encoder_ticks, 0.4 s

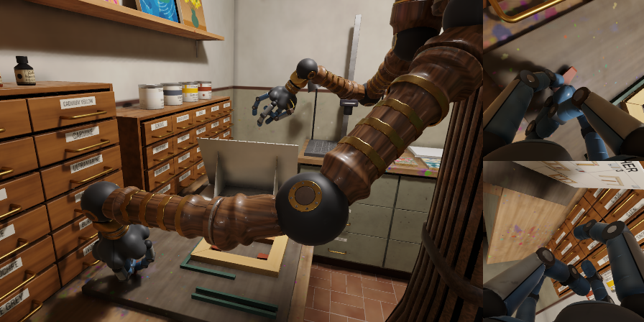R joints 87 64 -95 142 34 -91 64, 586 -392 1207, 59 -17 -79, 76 -22 61, 6, tips 0 34 122, 35 0 179, 0 60 179, -35 0 179. L joints 48 47 -69 63 68 -73 113, 792 303 912, 15 -44 -88, 29 -84 47, 0, tips 0 -34 118, 13 1 177, 0 4 157, -13 -1 176. Torso joints 545. Base. Camera 331 886 1423, 26 -92 -29, -96 -28 2
3034,2781,965,3662,2439,1010,2776,6,0,34,122,35,0,179,0,60,179,-35,0,179,2590,2579,1266,2764,2827,1216,3332,0,0,-34,118,13,1,177,0,4,157,-13,-1,176,545,0,0,2048

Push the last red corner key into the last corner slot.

3034,2781,964,3662,2438,1010,2776,6,0,34,121,35,0,178,0,60,179,-35,1,178,2609,2596,1257,2815,2838,1186,3367,0,0,-35,122,-3,0,167,0,15,149,2,0,166,545,0,0,2048
